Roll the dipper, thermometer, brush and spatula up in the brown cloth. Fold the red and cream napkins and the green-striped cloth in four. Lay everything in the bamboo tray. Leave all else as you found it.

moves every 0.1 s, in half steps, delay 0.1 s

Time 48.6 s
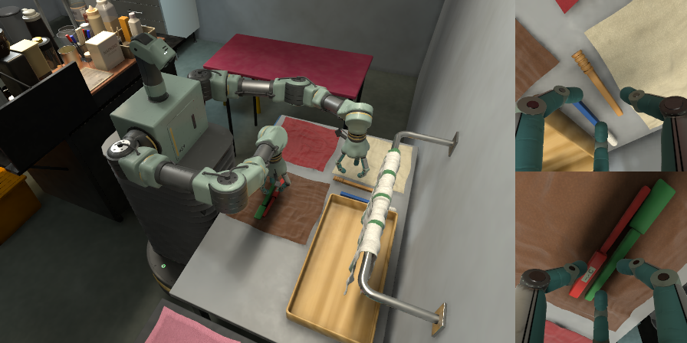C546 R516728455500600500408500540043t500472647i527515648m474515647e484660393 L589720464508600496549500587052t500535646i529483646m471483646e540671521

R479458467t500499500 L494510494501498501500t500497499i496503499m504502499
R476464458 L494512494t500500501i501500501m499499501
R473466447500502500500t500499500i501500500 L496514496
R469468440t500498500i501501500m499501500 L496514496500498500500t500501501i501499501m499499501
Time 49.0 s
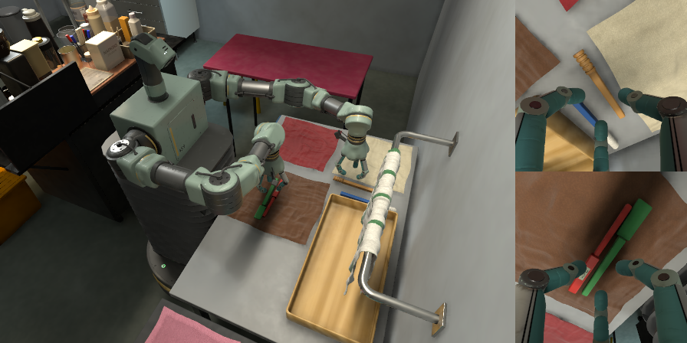C546 R513722449500600500408500540043t500471647i525515647m474515647e480655389 L589722463507600496548500588048t500532646i527485646m472484646e540672520

R464470430 L496516496t500497499i495502499m505503499
R458474422i501501500m498501500 L494516497499496501500t500499500i499500500m500501500
R454478412499502501500i501501500 L494518497t500496499i495503499m504503499
R448482404t500499500i502501500 L496520499t500499500i501500500m500500501
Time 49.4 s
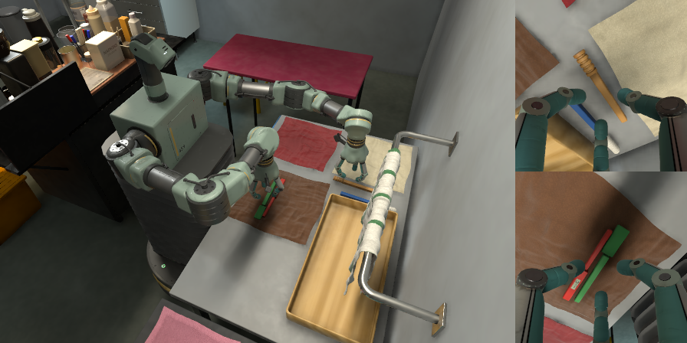C546 R508718438501600500408500540046t500469647i526515647m473516647e473651379 L589725463507600496547500588045t500531646i526485646m474485646e539674519

R445484395 L496522499t500497499i496502499m504502499
R443488388 L496524499t500499501i501500501m500500501
R445490393 L496524499t500498500i496502500m504502499
R449492402500502500500t500499500m499501500 L496524499t500500501i501499501m499499501
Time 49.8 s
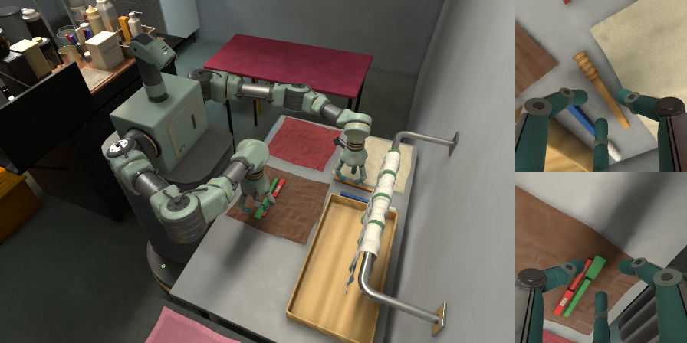C546 R499715422500600500409500541048t500468647i528516647m472516647e460650367 L588729462506600496547500588041t500529646i524486646m476486646e539676519

R458494422 L497520500i501499500m499499500
R469496440 L499514501
R481498462 L497508503
R490498482 L497502503
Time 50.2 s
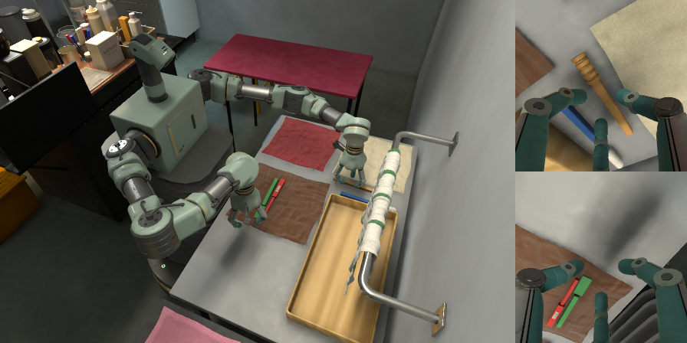C546 R493715409500600500409500542049t500467647i528516647m472517647e446650358 L588732462507600496547500589042t500529647i525486646m475486646e539679519

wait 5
R500498503
hold
hold
L499500501
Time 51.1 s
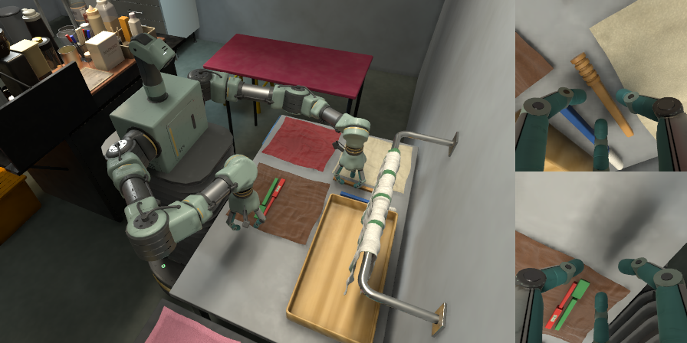C546 R492715407500600500409500542049t500467647i528516647m472517647e444650356 L588733462507600496547500588042t500529647i525485646m475485646e539679519

L500502500501500501500t500499500
R497496503 L500508500i499501500m501501500
L501510499i500501500m500501500
L503512500501500501500t500496499i496503499m505503499
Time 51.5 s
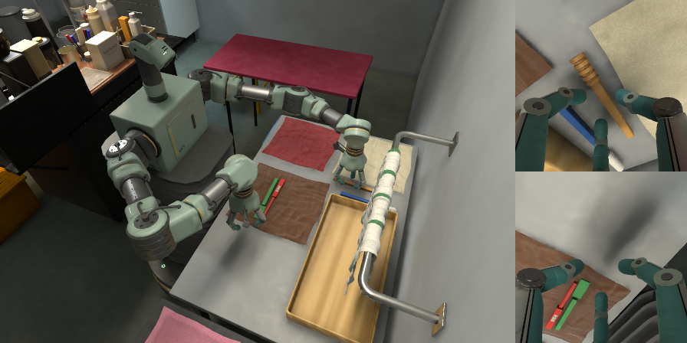C546 R492715407500600500409500542049t500467647i528516647m472517647e444650356 L588734462506600497547500588041t500528647i525486646m475486646e539679518

L503512500t500499500i499501500m502501500
L501512501t500496499i496502499m504502499
R499498501 L500508500500502500500t500501500i500499500m499499500
L499504501
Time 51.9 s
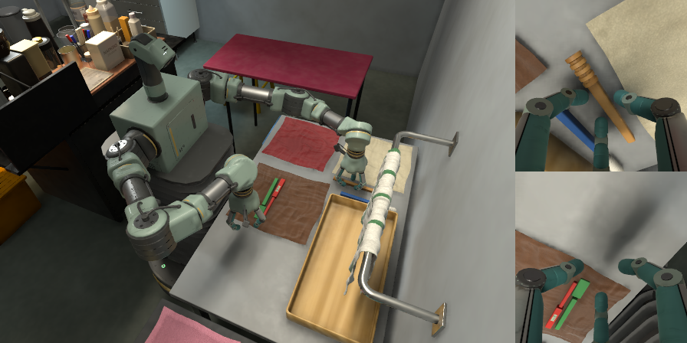C546 R492715407500600500409500542049t500467647i528516647m472517647e444650356 L589736462505600497547500588035t500526646i522487646m478488646e538680516

Li501499501m499499501
L497498503500500500500
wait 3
Lt500496500i496503500m505503500
hold
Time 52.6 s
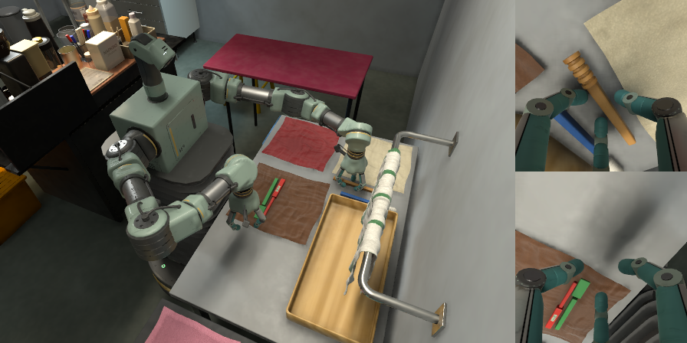C546 R492715407500600500409500542049t500467647i528516647m472517647e444650356 L589737462505600497547500588038t500527646i523486647m477487647e538680515

Lt500496500i495503500
Lt500496500i495503500m505503500
Lt500496500i495503500m505503500
Lt500496500i495503500m505503500
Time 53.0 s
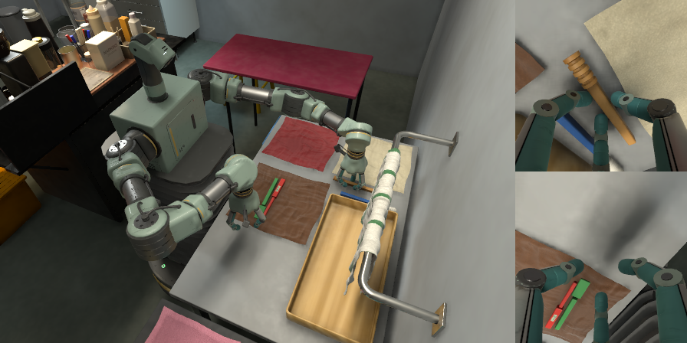C546 R492715407500600500409500542049t500467647i528516647m472517647e444650356 L589737462505600497547500588025t500522646i518490647m483490647e538680515

Lt500496501i495503500m505503500
Lt500501500i495503499m505503499
Lt500501500i495503500m501501500
Li495503499
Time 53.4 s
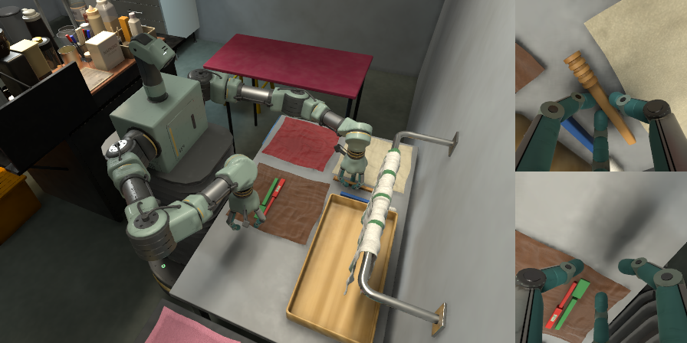C546 R492715407500600500409500542049t500467647i528516647m472517647e444650356 L589737462505600497547500588017t500520647i513492647m488492647e538680515

Lt500498499i499501499m501501499
Lt500491497i494504496m509505496
Lt500486494i488508492m516509491
Lt500483492i483511488m518511488
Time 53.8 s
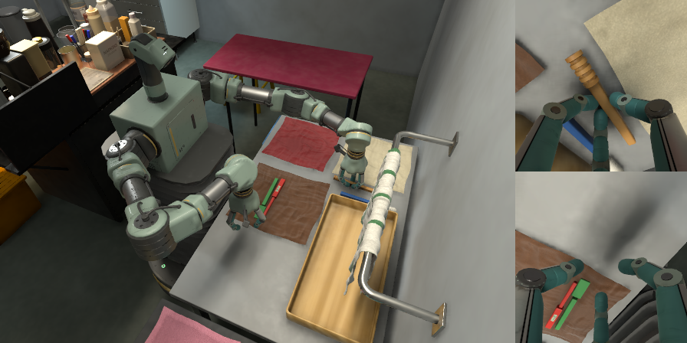C546 R492715407500600500409500542049t500467647i528516647m472517647e444650356 L589737462505600497547500588012t500520647i509493646m491493646e538680515

Li487511490m512511491
Lt500483492i488511491
Li489511492m509511493
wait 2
L496486502t500484492i490512491m509512492
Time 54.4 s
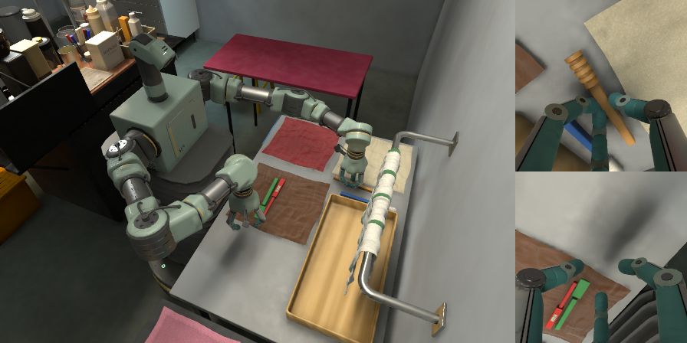C546 R492715407500600500409500542049t500467647i528516647m472517647e444650356 L589737462505600497547500588008t500519646i506494644m494494644e538680515

L494474503
L492458503
L489450506500502500500i491513492m508513493
L483448506500512500500
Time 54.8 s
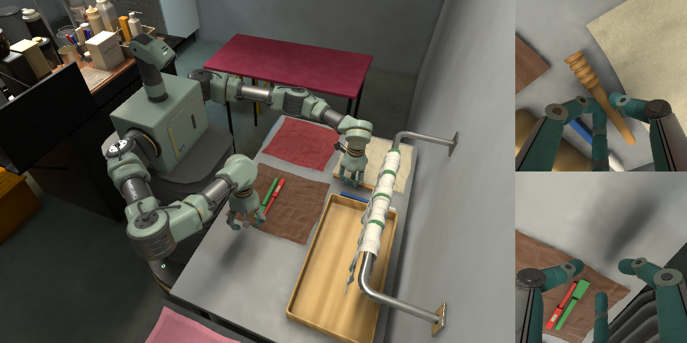C546 R492715407500600500409500542049t500467647i528516647m472517647e444650356 L589733462505600497547500588007t500519646i506494644m494494644e538679516

L475452509501524501500
L465460508503536503500
L455464510503542503500
L444470507503544503500i492513492m507513493
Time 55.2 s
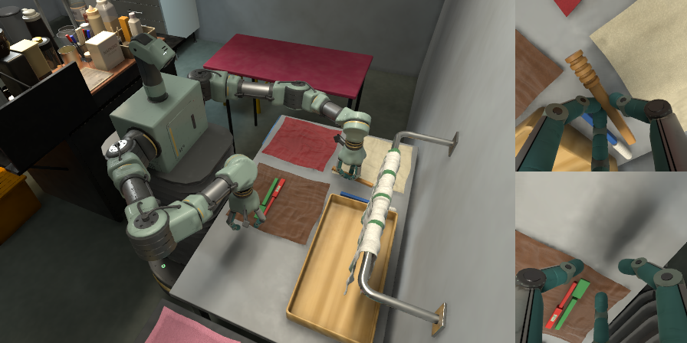C546 R492715407500600500409500542049t500467647i528516647m472517647e444650356 L585726463504600498558499581007t500519647i506495644m494495644e539674519

L435472507503544503500
L428474506502544504500
L424478508503544503500t500482492i492513493m506513494
L421482505502544504500
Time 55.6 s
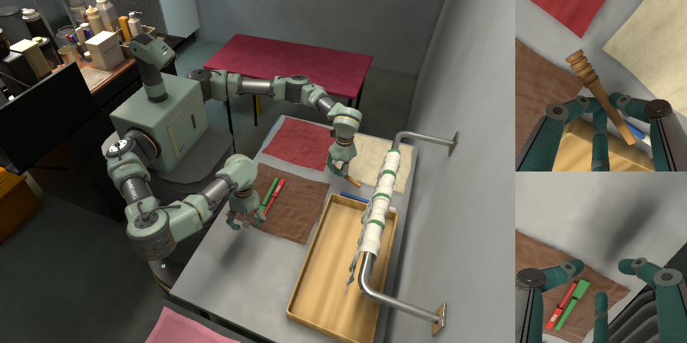C546 R492715407500600500409500542049t500467647i528516647m472517647e444650356 L575722463502600498576499565007t500520647i507495644m494495644e540672526

L419486504503544503500
L421488502503544503500
L422492501503546503500t500481491i494513493m505513494
L424494499501546501500
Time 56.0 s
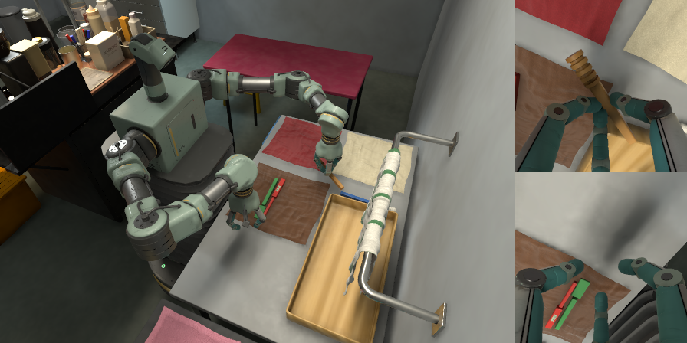C546 R492715407500600500409500542049t500467647i528516647m472517647e444650356 L563720464501600499590499544007t500520647i506496645m494496645e541671531

L424496496501544501500
L422498495499544501500t500481490m504513494
L419500492499544501500
L416502489500544500500
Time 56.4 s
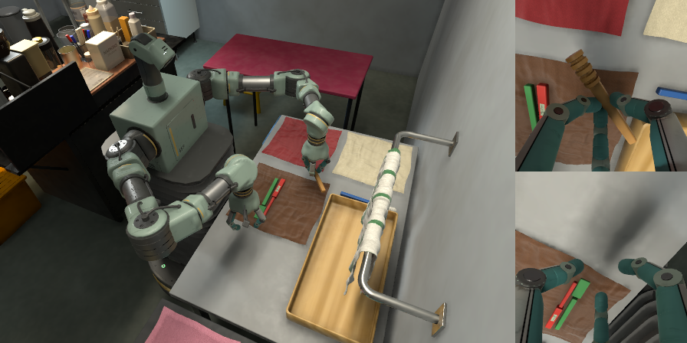C546 R492715407500600500409500542049t500467647i528516647m472517647e444650356 L551720463501600500598500521007t500520647i507496645m494496645e541670532

L415504485500544500500
L415504482500546500500
L416506484500546500500
L420508485501544501500
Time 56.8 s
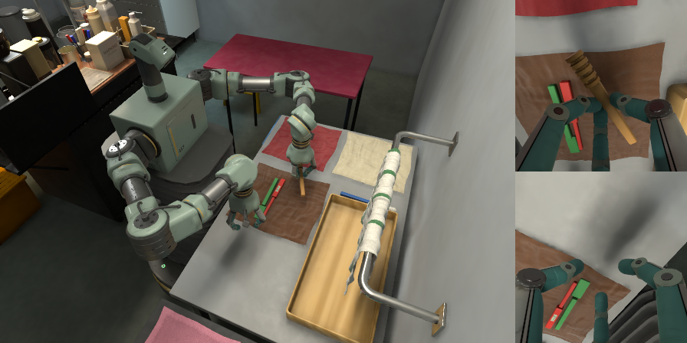C546 R492715407500600500409500542049t500467647i528516647m472517647e444650356 L538721461501600499600499496007t500520647i506496645m494496645e541671531

L423510488501544501500
L430512489501542501500
L436514492499542501500
L446524493499532501500t500483492i486509490m514509490
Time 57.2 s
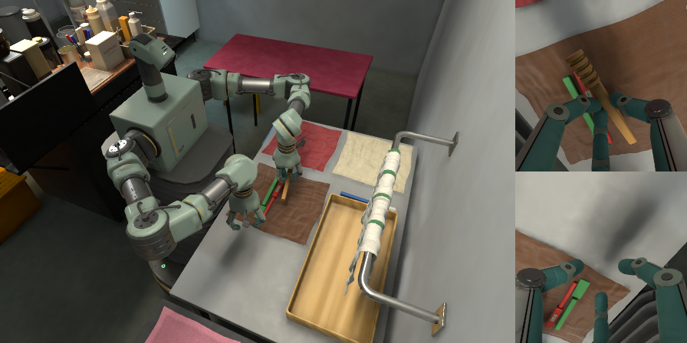C546 R492715407500600500409500542049t500467647i528516647m472517647e444650356 L526723458500600500596500472007t500520647i506496645m494496645e540671527

L456534497499522501500
L470540499500514500500
L477536501
L489522500
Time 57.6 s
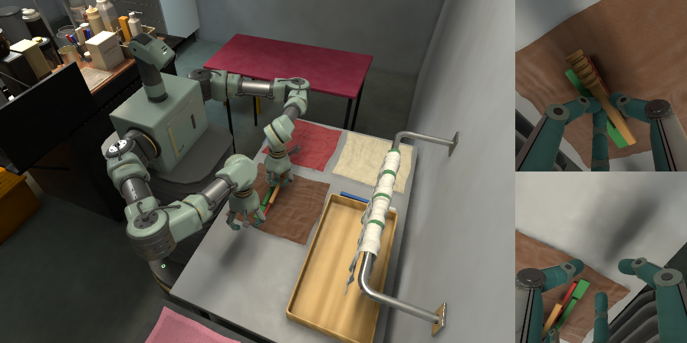C546 R492715407500600500409500542049t500467647i528516647m472517647e444650356 L519728457500600500591500459007t500520647i506495645m495495645e540674525

L493510502500502500500
hold
hold
hold
hold
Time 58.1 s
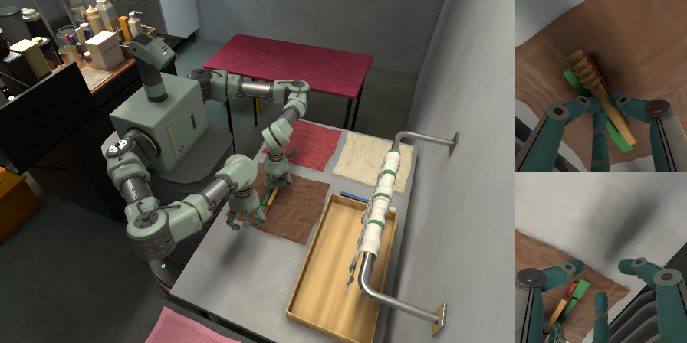C546 R492715407500600500409500542049t500467647i528516647m472517647e444650356 L518731457500600500591500458007t500520647i506495645m495495645e540677524

L496498499
L496500496
L493500493499502499500
L494502494
L493502496m512511490
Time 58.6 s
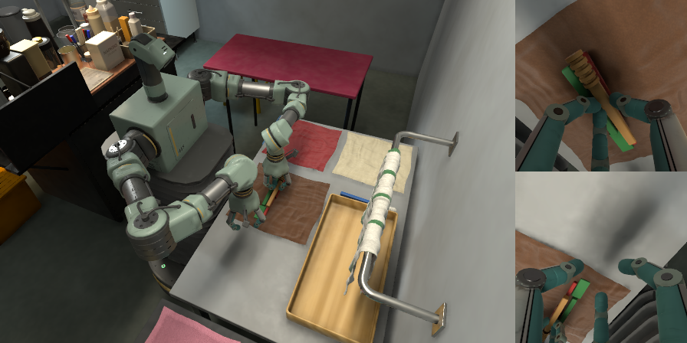C546 R492715407500600500409500542049t500467647i528516647m472517647e444650356 L518731456500600500591500458007t500520647i506495645m495495645e540677523

L493502496500502500500
L494502497
L494502497
L496504499500502500500
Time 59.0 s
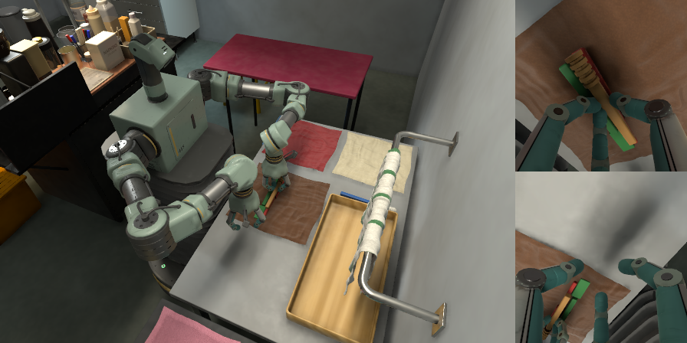C546 R492715407500600500409500542049t500467647i528516647m472517647e444650356 L517732456500600500590500457007t500520647i506495645m495495644e540677522

L497504500
L499504501
L499504501
L499504501
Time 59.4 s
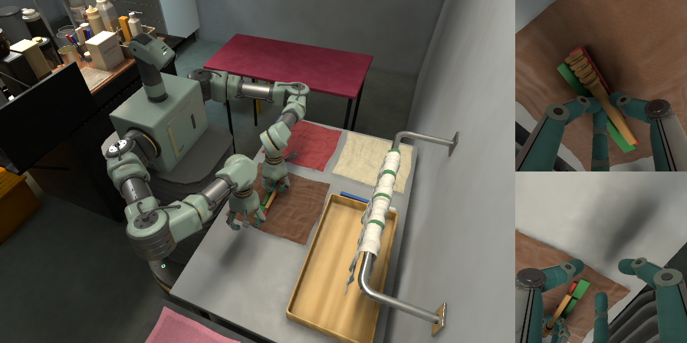C546 R492715407500600500409500542049t500467647i528516647m472517647e444650356 L516733455500600500590500456007t500520647i506495645m495495644e539678522

L499506501i487511489
L499506501
L499508501i487509490
L499498501m513509490
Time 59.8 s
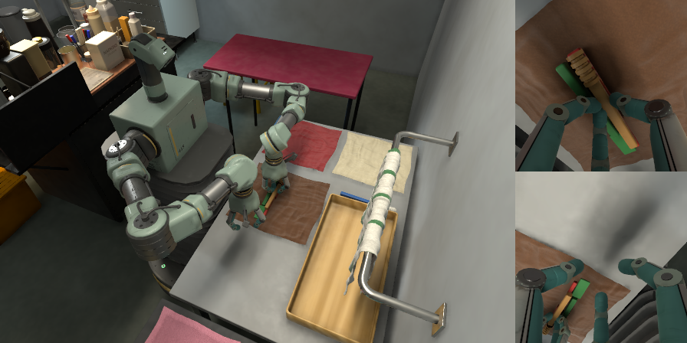C546 R492715407500600500409500542049t500467647i528516647m472517647e444650356 L516733455500600499590500456007t500520647i506495644m495495644e539678522

hold
hold
hold
hold
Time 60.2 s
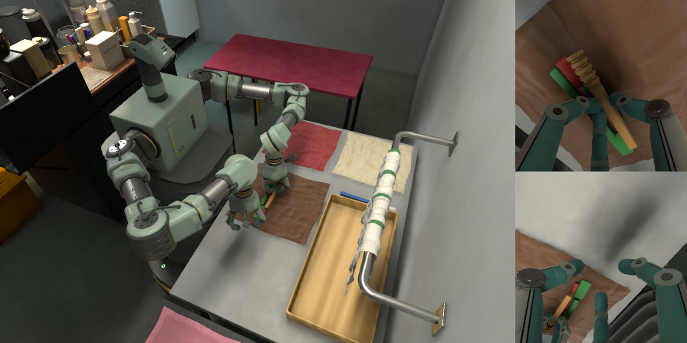C546 R492715407500600500409500542049t500467647i528516647m472517647e444650356 L517734455500600500590500456007t500519646i506495644m495495644e539678522

hold
L499496501t500486494i488508492m511508492
L499494501t500494498i495504497m505504497
Lt500501500i501500500m499500500
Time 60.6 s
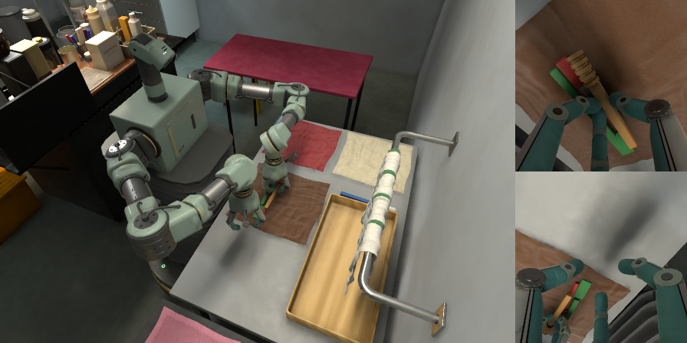C546 R492715407500600500409500542049t500467647i528516647m472517647e444650356 L516733455500600500590500456007t500519646i506494644m495494644e539678522

Lt500502500i502499500m498499500
Lt500503500i503499500m497499500
Lt500503500i503498500m497498500
Lt500507499i511495501m489494501
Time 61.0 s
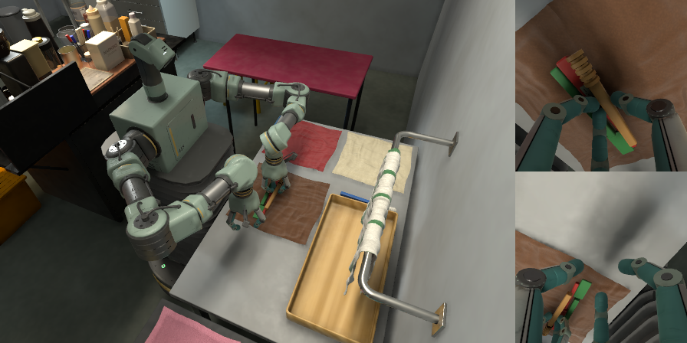C546 R492715407500600500409500542049t500467647i528516647m472517647e444650356 L516733455500600500590500456013t500523647i508493645m492493645e539678522

Lt500505499i511495501m488495501
Lt500502500i510496502m489496502
Lt500498500
L500494503i504498501m496499501
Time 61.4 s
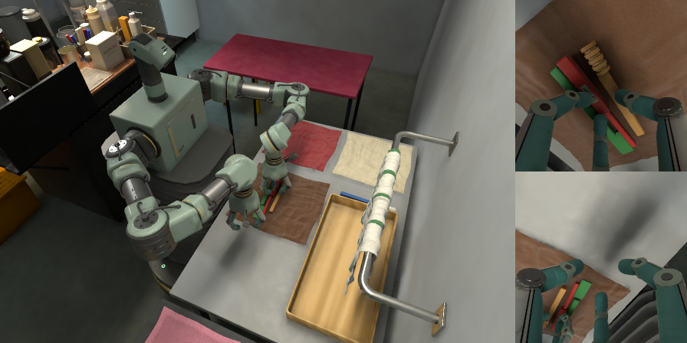C546 R492715407500600500409500542049t500467647i528516647m472517647e444650356 L516733455500600500590500456032t500528646i519489646m481488646e539678522

L500482503
L502468504t500501500i503499500m497499500
L503454506i502499500m498499500
L507446507500496500500
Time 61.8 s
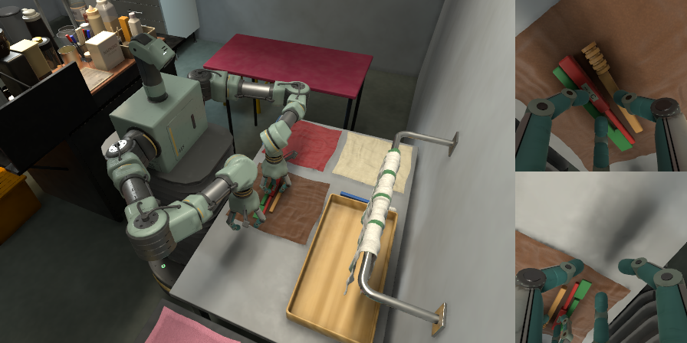C546 R492715407500600500409500542049t500467647i528516647m472517647e444650356 L517730455500600500590500456036t500526646i522487647m478487647e540677522

L514448508499484499500
L526454508499470499500t500501500i501499500m499499500
L538462506497460497500
L552466506497456497500
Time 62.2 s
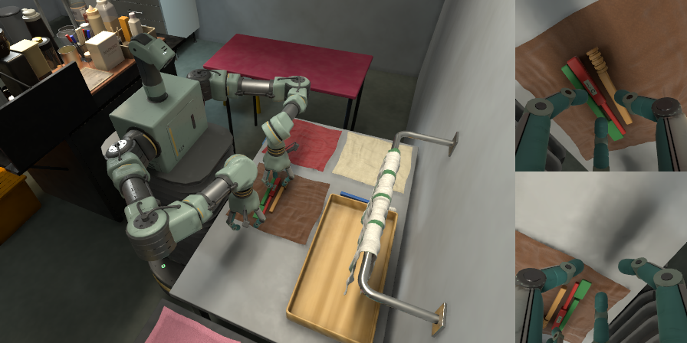C546 R492715407500600500409500542049t500467647i528516647m472517647e444650356 L519723456501600499594499465038t500527646i524486647m477487647e540672523

L564470503497456497500
L574472501497456497500m499500500
L582476498497456497500
L588478498497456497500
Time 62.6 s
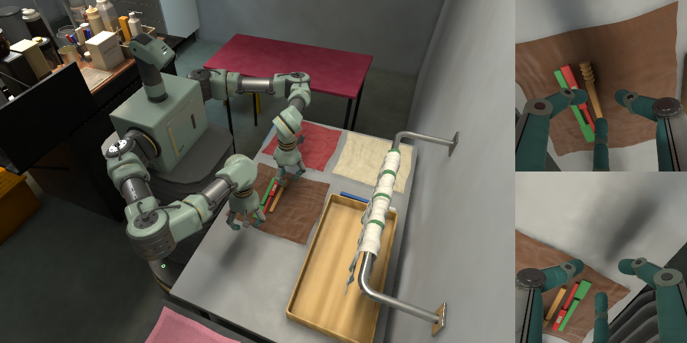C546 R492715407500600500409500542049t500467647i528516647m472517647e444650356 L530718456502600498599497488040t500528646i524486647m476486647e540669526

L590480495497454497500
L592484493496454496500t500501500i501500500m500499500
L590486492496454496500
L586490491496456496500
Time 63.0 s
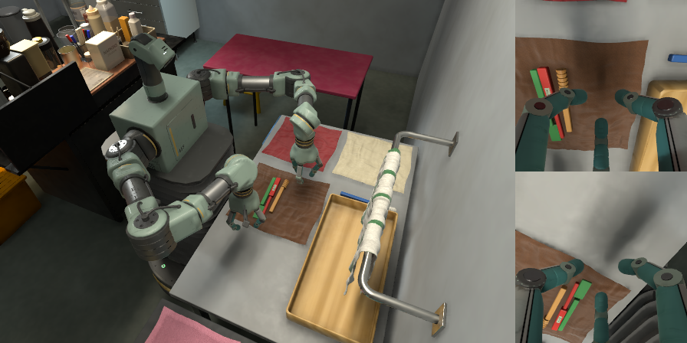C546 R492715407500600500409500542049t500467647i528516647m472517647e444650356 L545716455504600497599496514040t500528647i524486647m475486647e540667527

L580492491496456499500
L576496490493456499500
L575498488492456500500
L573500487489458500500
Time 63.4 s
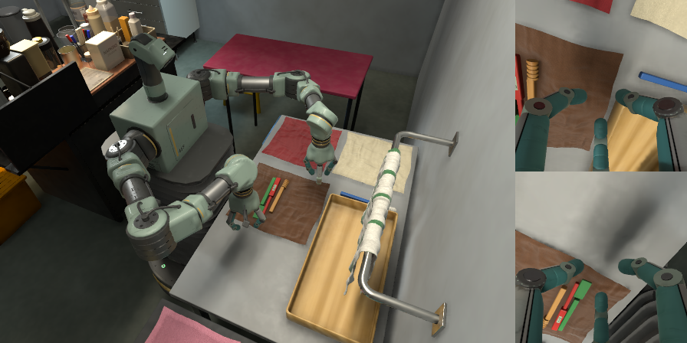C546 R492715407500600500409500542049t500467647i528516647m472517647e444650356 L558715454506600496593496538041t500529647i525486647m476485647e540666525

L573500487489458503500
L575500485487458502500
L575500485487456502500
L573502484487456502500
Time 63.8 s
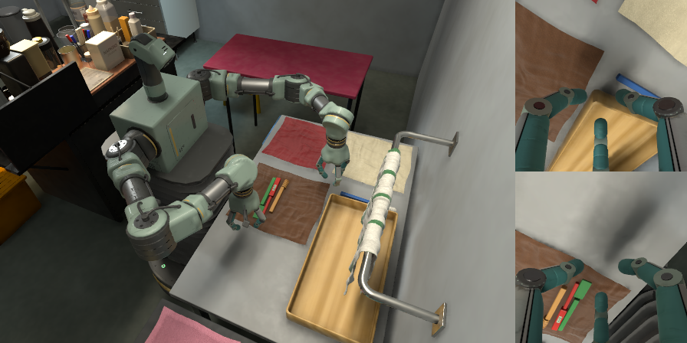C546 R492715407500600500409500542049t500467647i528516647m472517647e444650356 L570715451506599491581501558041t500529647i525486647m476485647e540668521

L572504485486456503500
L567506484486458503500
L562506484486458503500
L553508484489458503500
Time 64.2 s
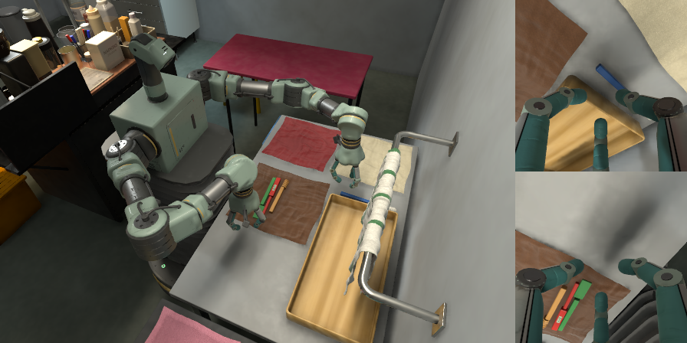C546 R492715407500600500409500542049t500467647i528516647m472517647e444650356 L582716448506599485565507576041t500529647i525486647m476485647e539669515

L545512488490460502500
L536520488492468500500
L527536489494480500500
L518546492
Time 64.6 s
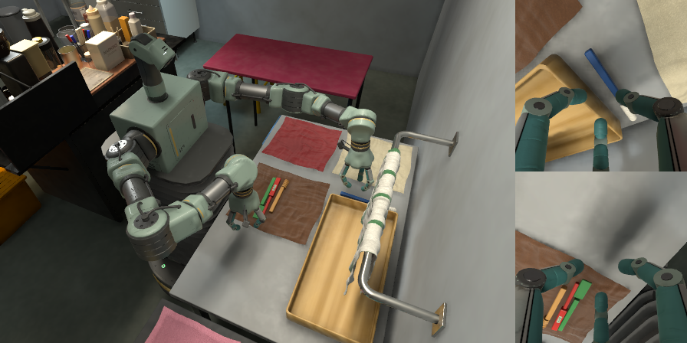C546 R492715407500600500409500542049t500467647i528516647m472517647e444650356 L590719445508598481548513587041t500529647i525486647m476485647e537670509

L511548494
L506540497
hold
hold
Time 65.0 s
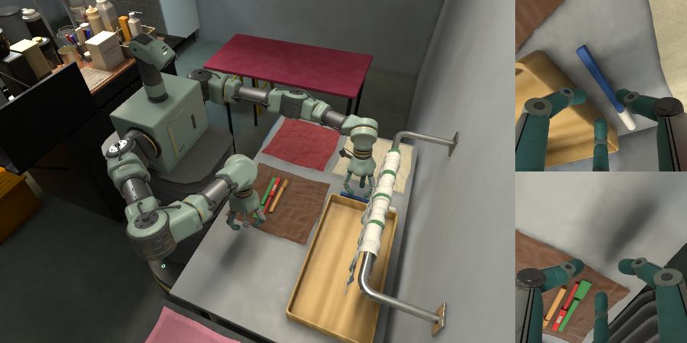C546 R492715407500600500409500542049t500467647i528516647m472517647e444650356 L592726444508598481545513588041t500529647i525486647m476485647e535673504

hold
L496498504
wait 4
L493498504
hold
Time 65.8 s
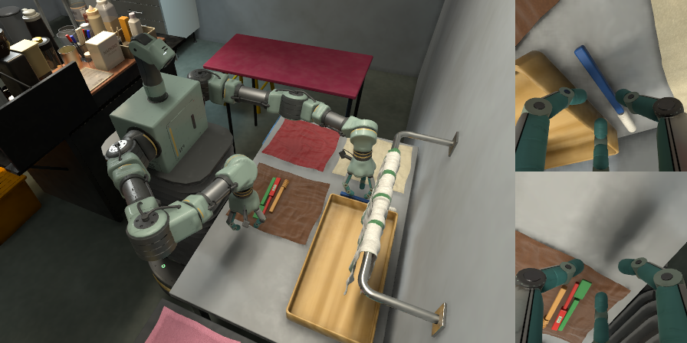C546 R492715407500600500409500542049t500467647i528516647m472517647e444650356 L592727444509598481546513588041t500529647i525486647m476485647e535674503

hold
L496496504
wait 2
L499500501t500499500i499500500m500501500
L501506499
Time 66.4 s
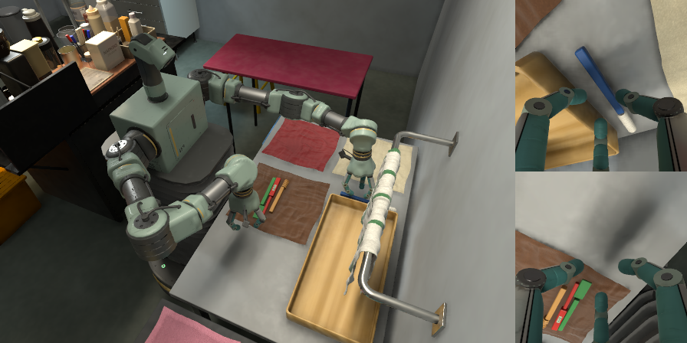C546 R492715407500600500409500542049t500467647i528516647m472517647e444650356 L592727444509598481546513588041t500529647i525486647m476485647e536674504

L504512496500500497500
L507518496i499501500m501501500
L506522494501500496500t500496499i495503498m506503498
L503524497t500500501i499501500m501500500
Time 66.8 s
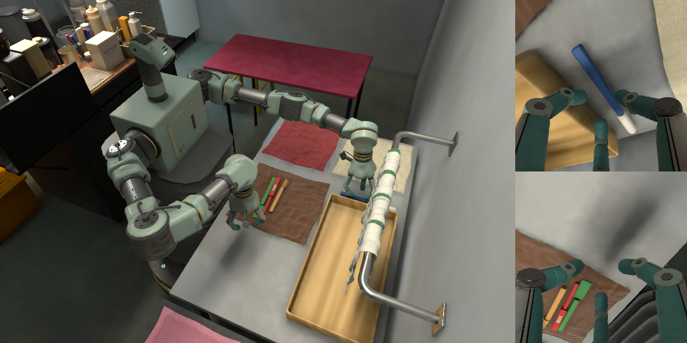C546 R492715407500600500409500542049t500467647i528516647m472517647e444650356 L593729443509598481546513588040t500528646i524486647m476486647e535675502

L501524499t500499500
L499524501i502499501m498499501
L497520503
L494516503
